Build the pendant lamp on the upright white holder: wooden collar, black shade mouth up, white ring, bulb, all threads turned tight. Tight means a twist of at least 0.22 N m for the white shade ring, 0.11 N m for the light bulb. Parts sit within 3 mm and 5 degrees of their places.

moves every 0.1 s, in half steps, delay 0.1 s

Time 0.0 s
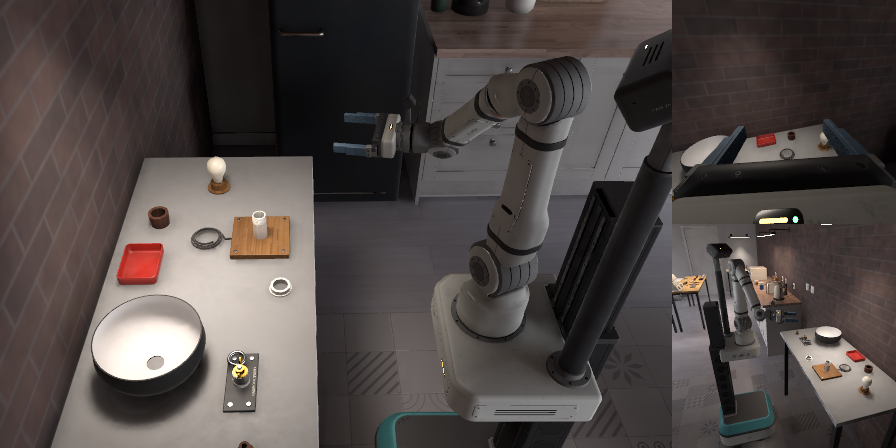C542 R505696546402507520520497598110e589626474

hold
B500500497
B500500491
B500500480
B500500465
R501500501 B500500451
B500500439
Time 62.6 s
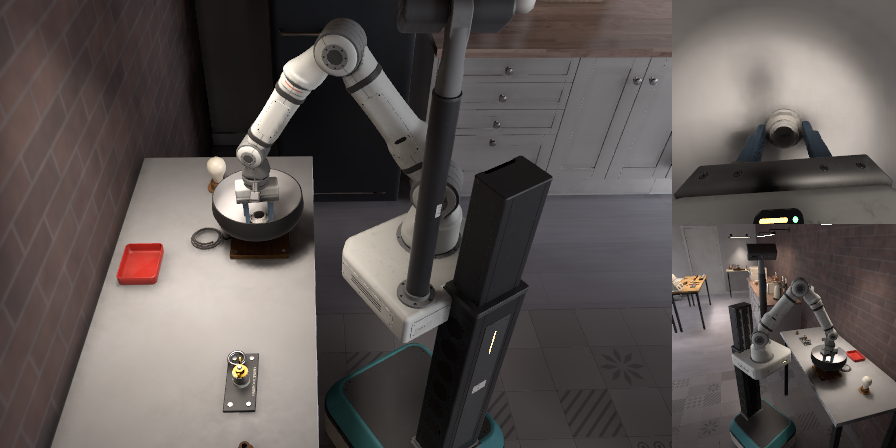C542 R453781566501600501400501494051e504647552

R503500500499622501500
R503500500500622503500
R503500500501622501500
R503500500501622501500
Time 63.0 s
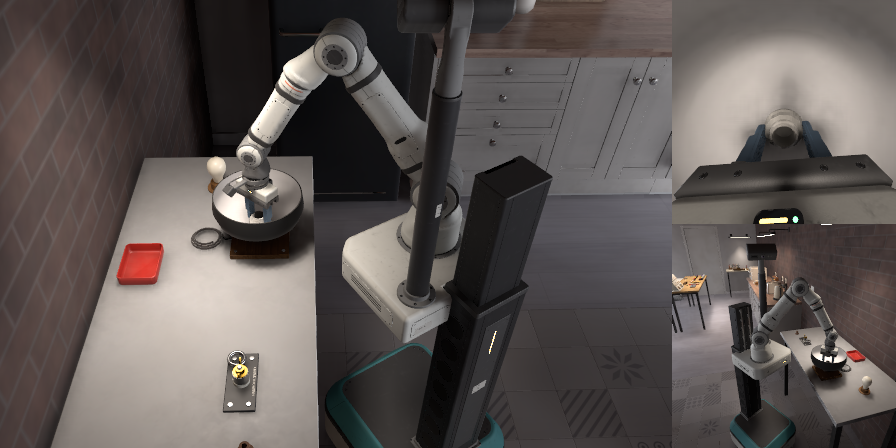C542 R453781566501600500421501562051e504647553

R503500500501618501500
R503500500501596501500
R503500500500564500510
R503500500500516500500
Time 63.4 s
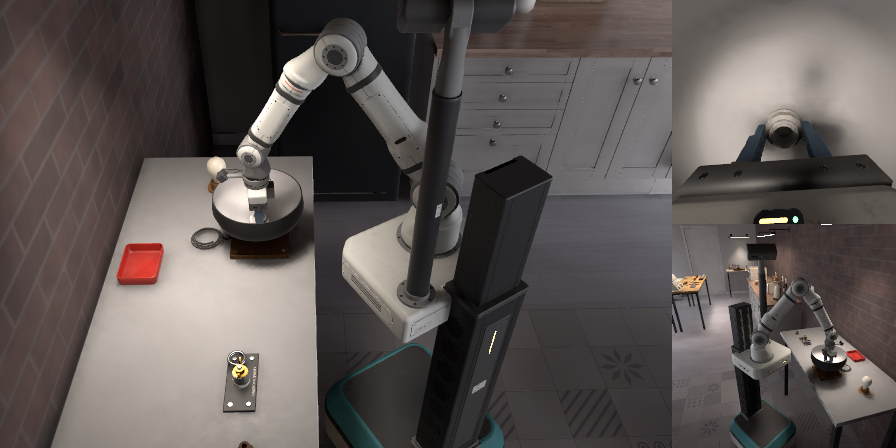C542 R453781566501600500492500600051e504647552

R503500500501472501500
R503500500501430501500
R500498500501400499500
R500500500501384499500
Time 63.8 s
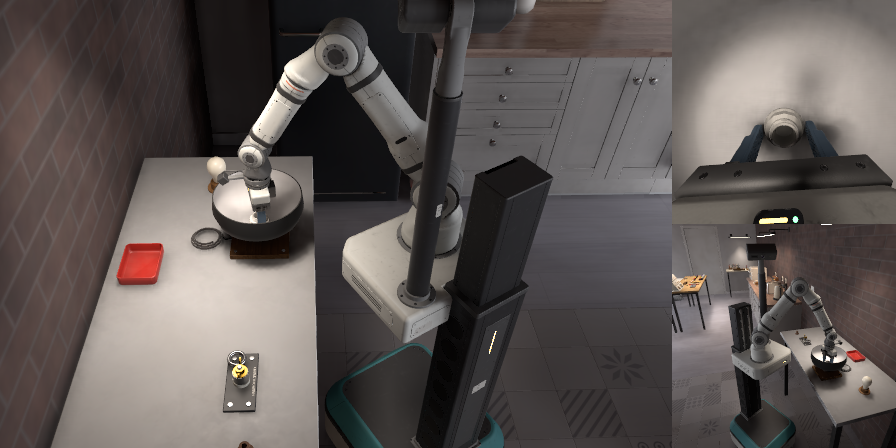C542 R453781566500600501466499594061e504647552

R500500500501380499500
R500500500500380500500
R500498500500382500500
R500500500500382500500
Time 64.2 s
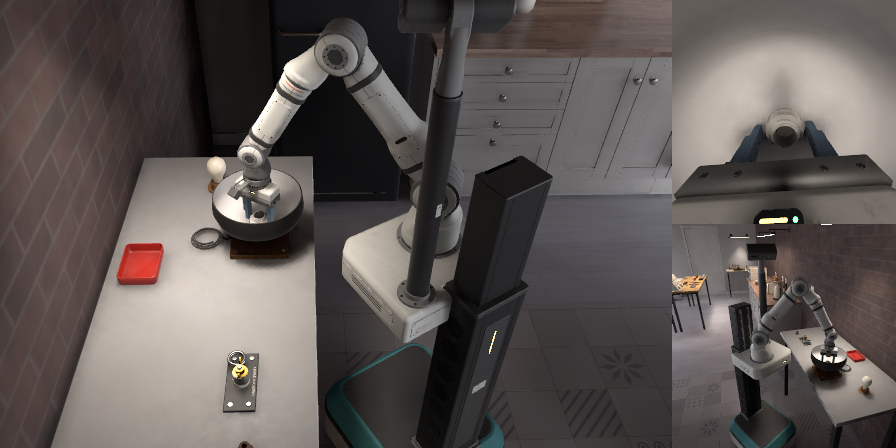C542 R453781566500600501408500538061e504647552

R500500500501380499500
R500500500501380499500
R500500500501382499500
R500500500500382500500
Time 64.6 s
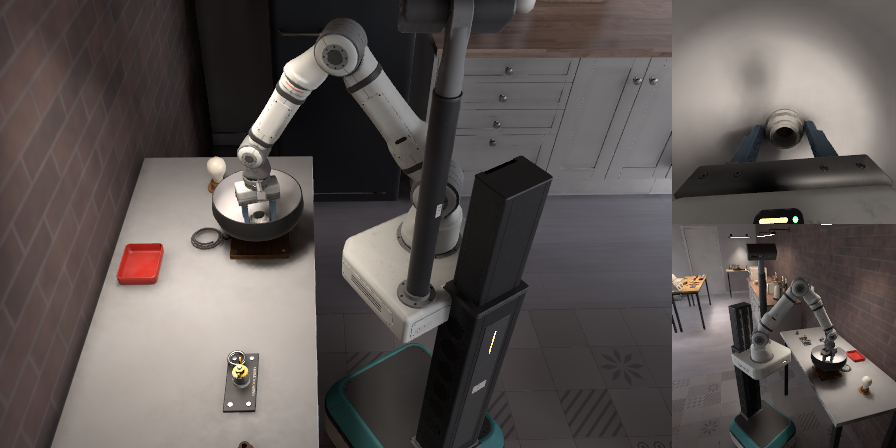C542 R453781566500600501409501458061e504647552

R500500500500380500500
R500498500500380500500
R500498500501380499500
R500500500501382499500
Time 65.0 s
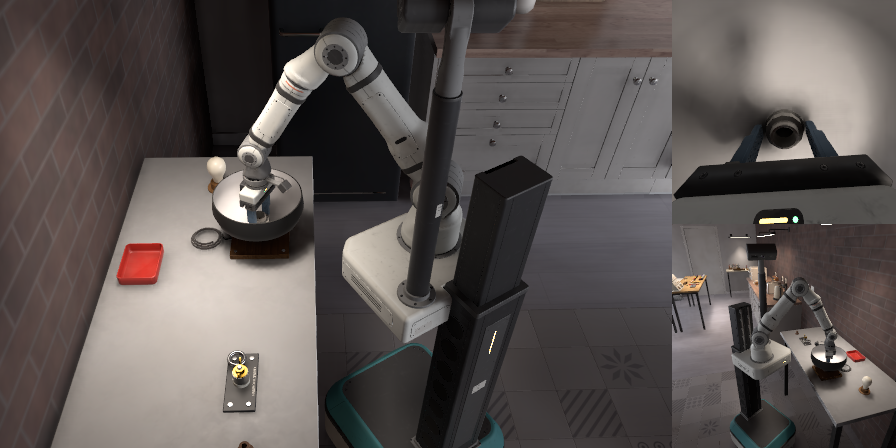C542 R453781566500600500470500405061e504647552

R500500500501382499500
R500500500500380500500
R500498500500380500500
R500500500500380500500
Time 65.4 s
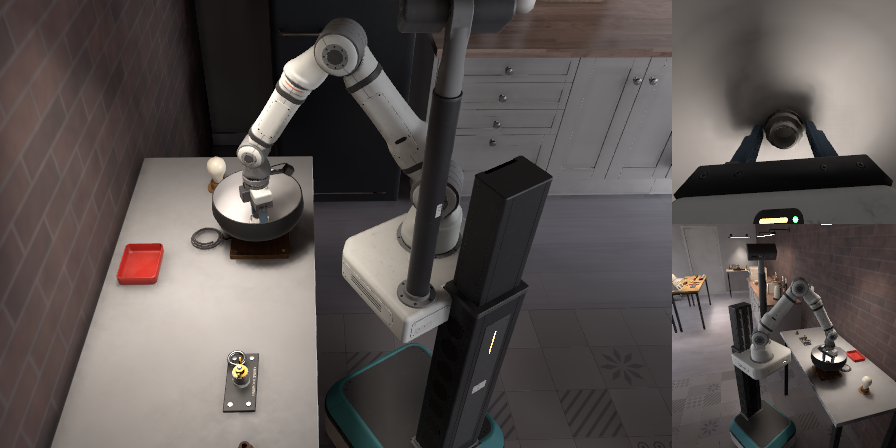C542 R453781566501600501541500409061e504647552

R500500500501382499500
R500500500500382500500
R500500500500380500500
R500500500501380501500
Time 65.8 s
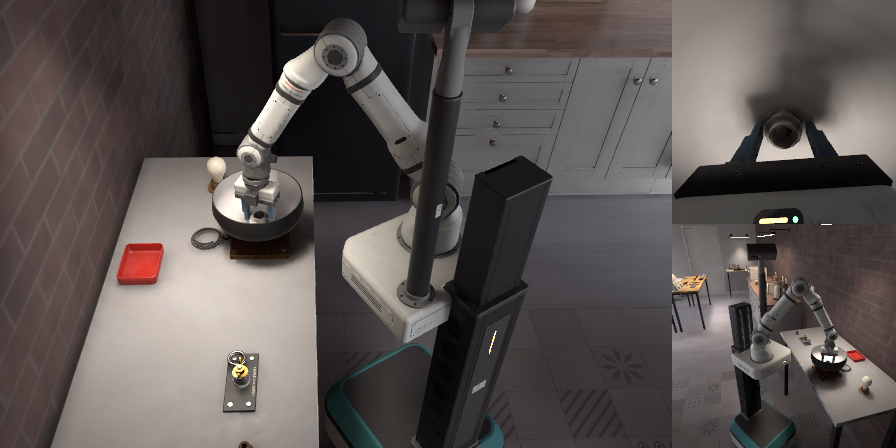C542 R453781566501600500595499469061e504647552

R500500500501380501500
R501498499500382500500
R501498499501386499460
R500500500501406499460
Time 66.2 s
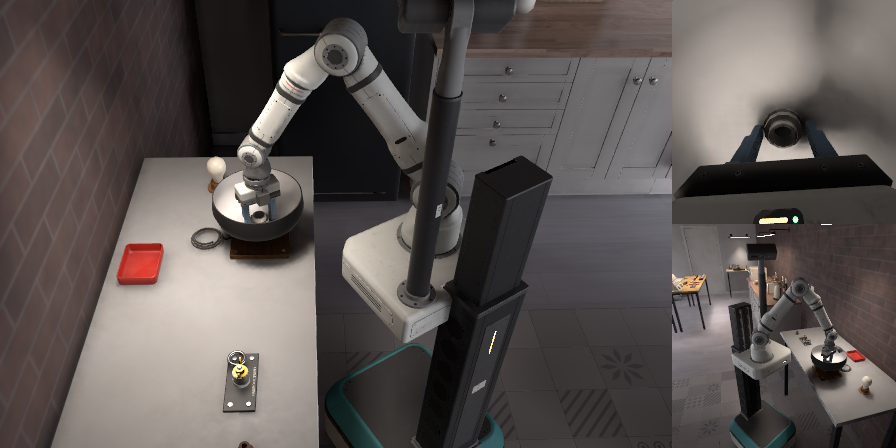C542 R453781566501600500582499558061e504647552

R500500500500434500460
R501500501500466500460
R501500501500488500490
R501500501500498500490
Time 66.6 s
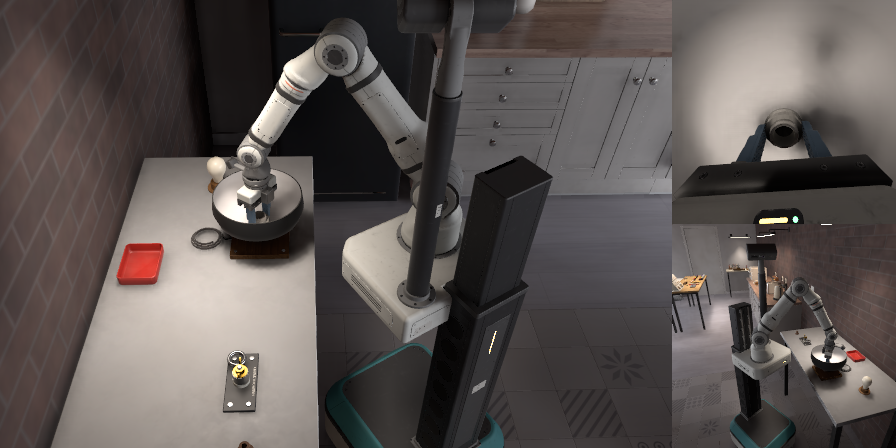C542 R453781566501600501553499585050e504647552

R501500501500500500490
hold
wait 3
R501500501500522500500
R501500501500546500500
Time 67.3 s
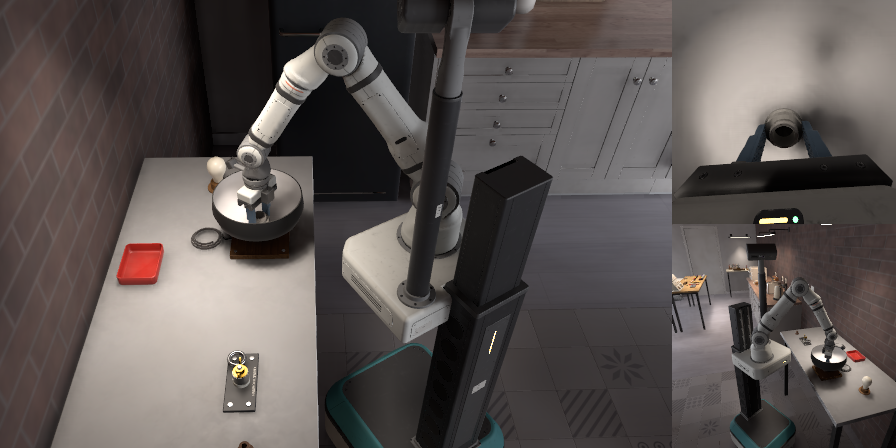C542 R453781566500600501552499585050e504647552

R501500501500578500500
R501502501500602500500
R501502501499618501500
R501500501499622501500
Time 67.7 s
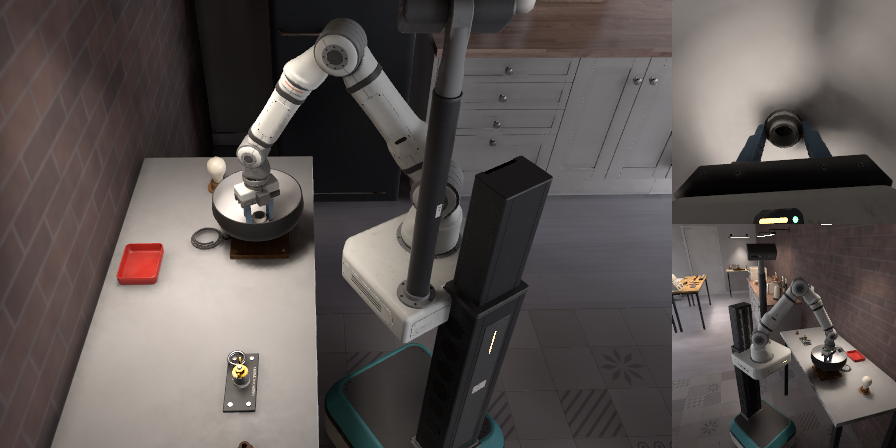C542 R453781566501600501590499544050e504647552

R501500501499622501500
R501500501499622501500
R501500501500622500500
R501500501500622500500
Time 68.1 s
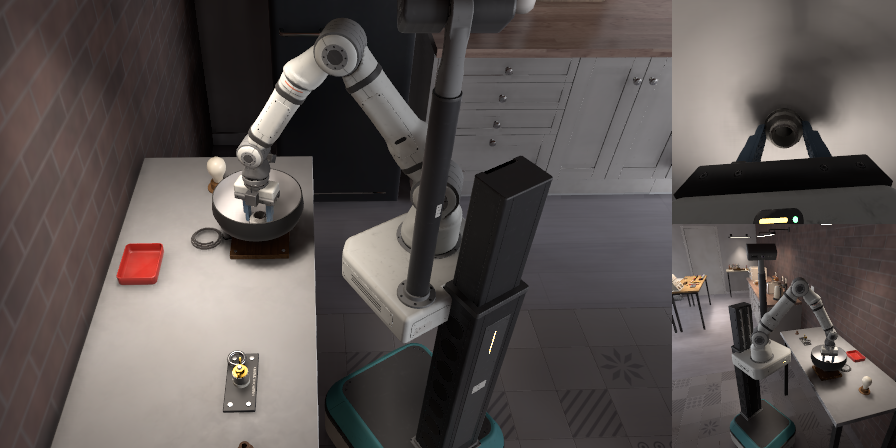C542 R453781566501600500593499463050e504647552

R503500500500622500500
R503500500500622500500
R503500500500620500500
R503500500500620500500
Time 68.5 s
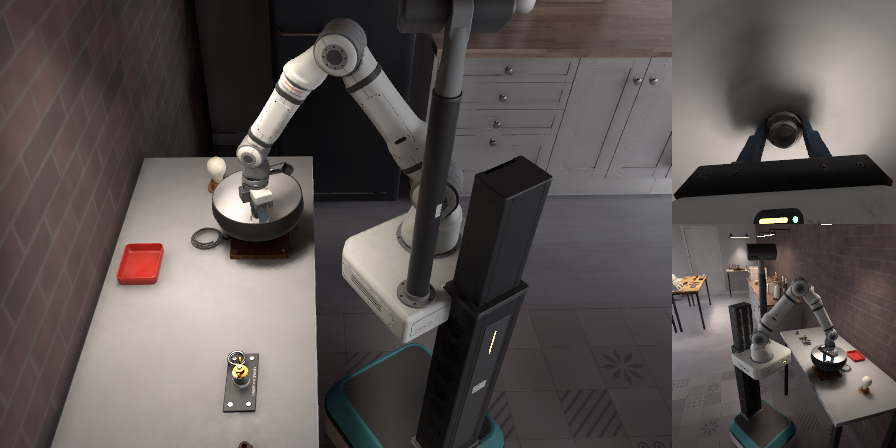C542 R453781566501600500535500406050e504647552

R503500500500622500500
R503500500500622500500
R503500500500620500500
R503500500499620501500
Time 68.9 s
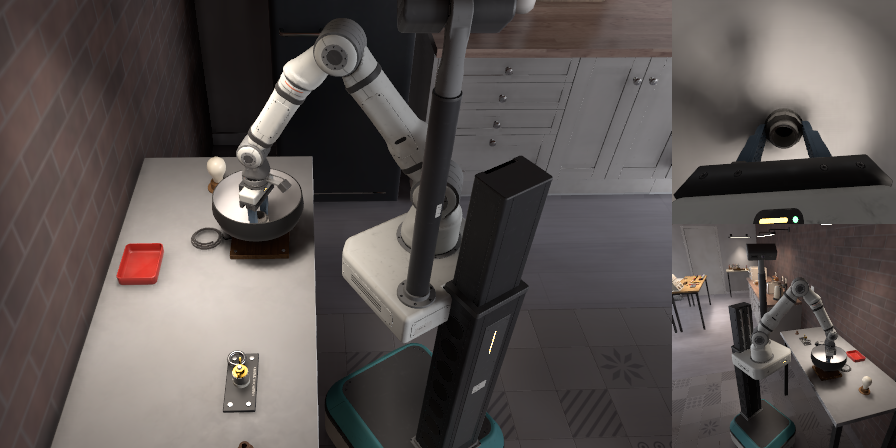C542 R453782566501600501464501407050e504647552

R503500500499622501500
R503500500499622501500
R503500500499620501500
R503500500499620501500
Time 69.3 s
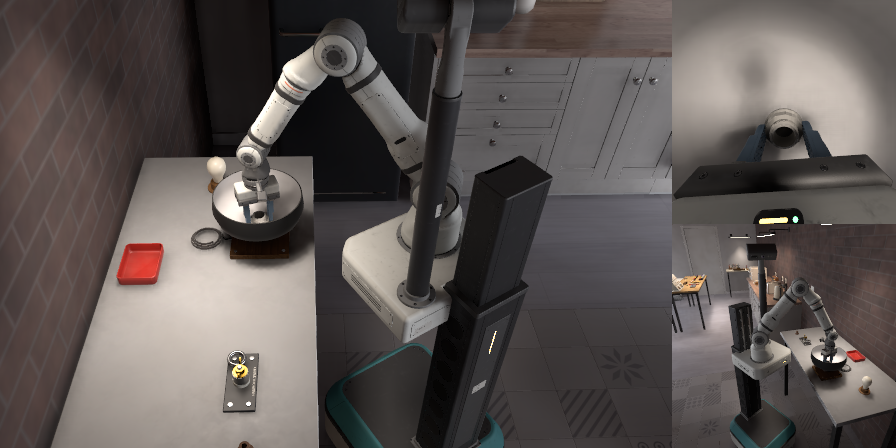C542 R453782566501600501404501474050e504647552

R503500500499622501500
R503500500500622503500
R503500500501622501500
R501500499501620501500
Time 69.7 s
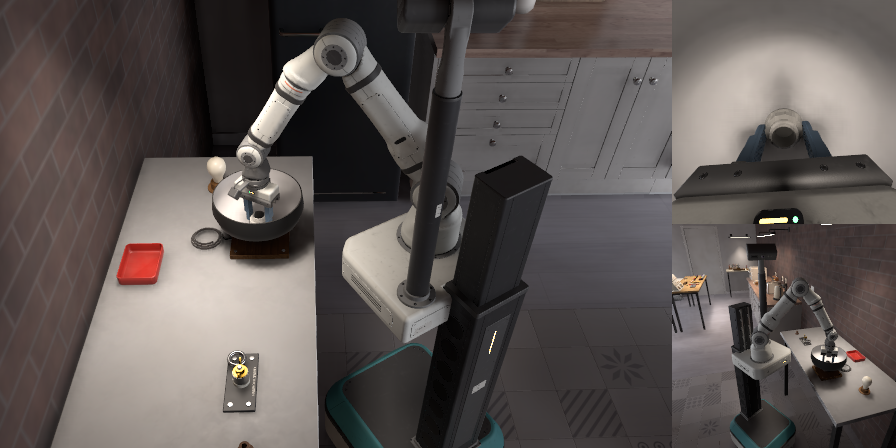C542 R453782566501600500410501544050e504647553

R501500499501620501500
R501500499501616501500
R501500499501596501500
R501500501501566501510
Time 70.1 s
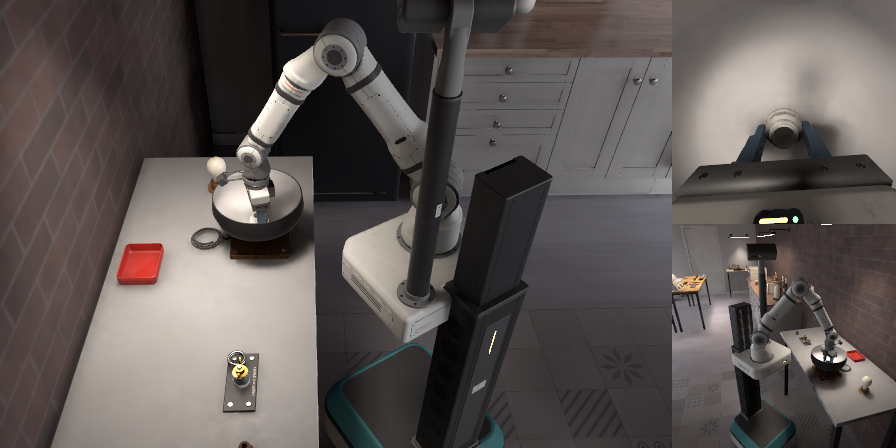C542 R453782566501600500471500596050e504647553

R501500501500518500500
R500500500500472500500
R500500500500428500500
R500500500501402501500
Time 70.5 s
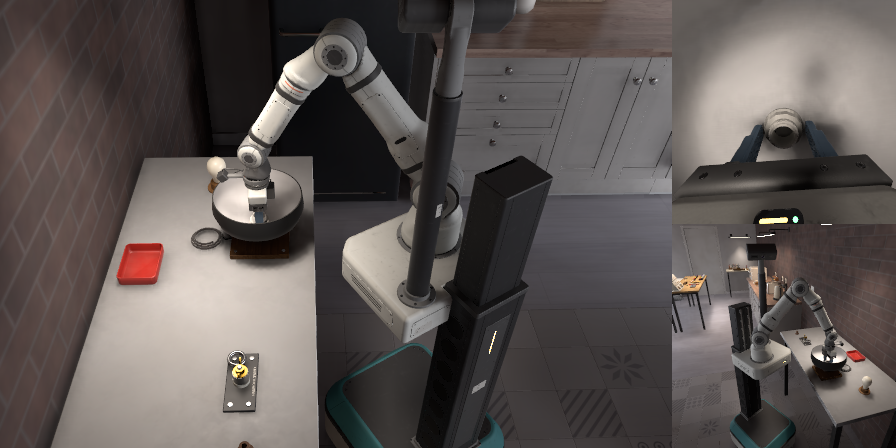C542 R453782566501600500483500599060e504647553

R500500500503390500500
R500498500501388499500
R501500499501386499500
R500500500500386500500
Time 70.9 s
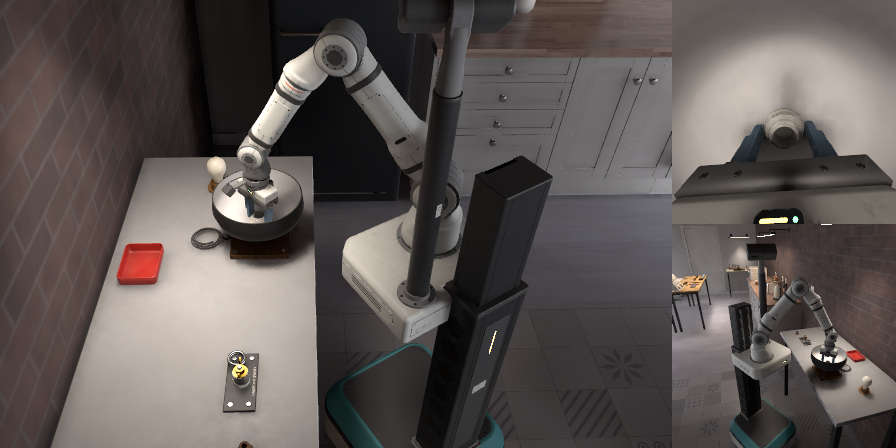C542 R453782566501600501420500560060e504647552

R500500500500386500500
R500498500500388500500
R500500500501386499500
R500500500501386499500
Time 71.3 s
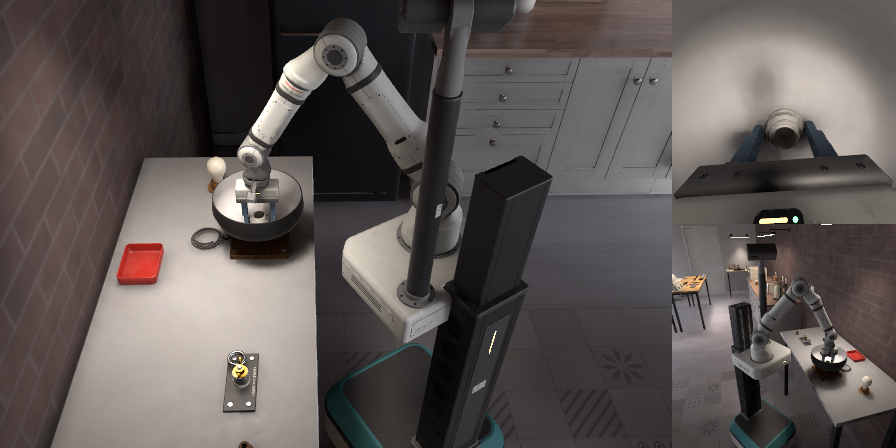C542 R453782566500600501401500485060e504647552

R500500500501386499500
R500500500500388500500
R500498500500386500500
R501500499500386500500
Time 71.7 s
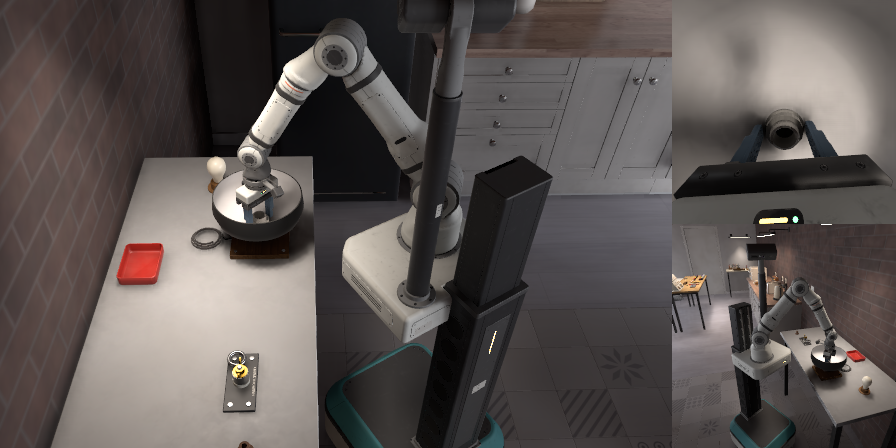C542 R453782566500600501441501419060e504647552

R500500500501386499500
R500500500501388499500
R500498500501388499500
R500500500500386500500
